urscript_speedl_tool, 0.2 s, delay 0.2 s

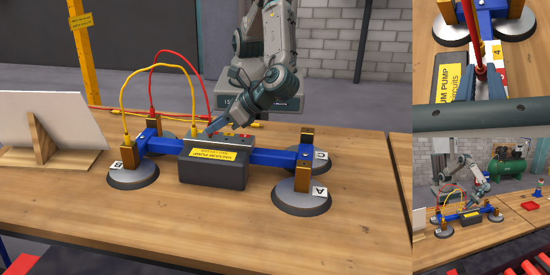R -6 475 900, -75 62 21, 27 0 96, 15. Base. Camera 606, -2 49 87, 100 4 0

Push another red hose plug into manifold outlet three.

speedl(in_tool([-0.029, 0.000, 0.023, 0.00, 0.00, 0.00]), a=5)
rq_move(254)
set_base([0.000, 0.000, 0.00])
